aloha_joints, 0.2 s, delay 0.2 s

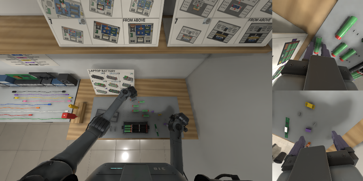R joints -24 -9 10 109 34 -83 -92, 259 -314 87, 0 0 -100, 71 -70 0, 94. L joints 26 -4 -31 46 -29 -68 -10, 483 36 32, 0 0 -100, -92 -40 0, 30. Torso joints 641. Base. Head 0 69. Camera 216 0 948, 36 0 -93, 0 -100 0
[0.453, -0.070, -0.549, 0.804, -0.497, -1.192, -0.169, 0.32, -0.416, -0.150, 0.175, 1.909, 0.586, -1.456, -1.599, 1.00, 0.641, 0.000, 0.000, 0.000, 0.002, 1.200]

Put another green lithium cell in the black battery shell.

[0.458, -0.072, -0.557, 0.785, -0.487, -1.175, -0.174, 0.00, -0.415, -0.150, 0.175, 1.909, 0.585, -1.456, -1.600, 1.00, 0.641, 0.000, 0.000, 0.000, 0.000, 1.200]
